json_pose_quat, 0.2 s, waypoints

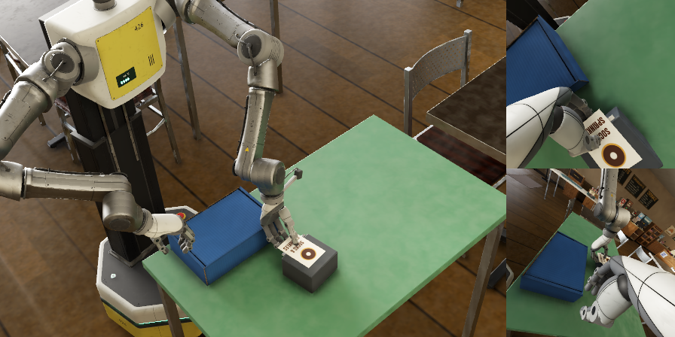R 536 -313 191, 0 0 -100, 47 88 0, 29, tips 15 28 134, 25 73 136, 7 74 135, -11 74 131. L 725 -47 81, 72 -17 -67, 68 -3 74, 21, tips 16 -32 134, 25 -70 135, 7 -70 135, -11 -69 131. Base. Camera 1500 -996 1536, -50 53 -69, 77 63 -8
{"right": {"position": [0.536, -0.313, 0.191], "rotation": [0.001, -0.243, -0.970, -0.002], "gripper": 0.029, "thumb": [0.015, 0.028, 0.134], "index": [0.025, 0.073, 0.136], "middle": [0.007, 0.074, 0.135], "ring": [-0.011, 0.074, 0.131]}, "left": {"position": [0.725, -0.047, 0.081], "rotation": [0.334, 0.680, 0.611, 0.232], "gripper": 0.021, "thumb": [0.016, -0.032, 0.134], "index": [0.025, -0.070, 0.135], "middle": [0.007, -0.070, 0.135], "ring": [-0.011, -0.069, 0.131]}, "base": [0.000, 0.000, 0.000]}

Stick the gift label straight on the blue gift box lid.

{"right": {"position": [0.536, -0.314, 0.191], "thumb": [0.014, 0.028, 0.134], "middle": [0.007, 0.074, 0.136]}, "left": {"position": [0.724, -0.048, 0.080], "rotation": [0.337, 0.679, 0.610, 0.232], "gripper": 0.014, "thumb": [0.017, -0.036, 0.134], "index": [0.025, -0.066, 0.135], "middle": [0.007, -0.065, 0.135], "ring": [-0.011, -0.064, 0.131]}}
